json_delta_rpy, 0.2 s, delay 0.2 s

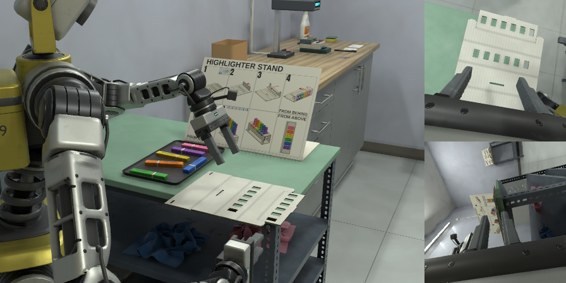R 424 -194 850, 79 62 0, 0 0 -100, 22. L 482 79 958, 32 -39 -86, -79 -62 -1, 80. Base. Camera -81 -1064 1434, 39 86 -33, 91 -41 1

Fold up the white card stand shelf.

{"left": {"position": {"x": -0.7, "y": 1.3, "z": 2.0}}}
